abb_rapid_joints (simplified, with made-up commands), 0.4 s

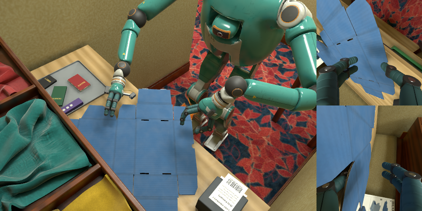R joints 65 42 -50 71 -34 -3 83, 742 -99 825, 82 54 -18, 4 26 97, 59, tips 0 -39 145, 12 37 146, -12 37 146. L joints 61 61 -37 112 61 -67 -11, 562 167 839, 44 -34 -83, -28 83 -48, 52, tips 0 35 145, 12 -34 146, -12 -34 146. Torso joints 417. Base. Camera 1088 451 1669, -48 -41 -77, -67 74 2
T_ROB_R: MoveAbsJ [65.0,41.8,-50.2,71.1,-34.2,-3.3,82.8], v10, fine, tool0;
T_ROB_R: g_MoveTo 58.7;
T_ROB_R: Set_thumb [0.0,-38.7,145.4];
T_ROB_R: Set_index [11.5,37.1,146.2];
T_ROB_R: Set_middle [-11.5,37.1,146.2];
T_ROB_L: MoveAbsJ [60.8,60.9,-37.0,111.7,60.6,-67.5,-10.8], v10, fine, tool0;
T_ROB_L: g_MoveTo 52.5;
T_ROB_L: Set_thumb [0.0,35.4,145.1];
T_ROB_L: Set_index [11.5,-34.1,146.3];
T_ROB_L: Set_middle [-11.5,-34.1,146.3];
Set_torso [417.0];
Set_base [0.0,0.0,0.0];

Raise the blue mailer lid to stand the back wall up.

T_ROB_R: MoveAbsJ [65.0,41.8,-50.3,71.1,-34.2,-3.3,82.9], v10, fine, tool0;
T_ROB_R: g_MoveTo 58.1;
T_ROB_R: Set_thumb [0.0,-37.3,145.4];
T_ROB_R: Set_index [11.5,37.4,146.2];
T_ROB_R: Set_middle [-11.5,37.5,146.2];
T_ROB_L: MoveAbsJ [66.4,58.4,-44.0,104.9,48.9,-60.2,-31.9], v200, fine, tool0;
T_ROB_L: g_MoveTo 53.1;
T_ROB_L: Set_thumb [0.0,35.7,145.2];
T_ROB_L: Set_index [11.5,-34.5,146.4];
T_ROB_L: Set_middle [-11.5,-34.5,146.4];
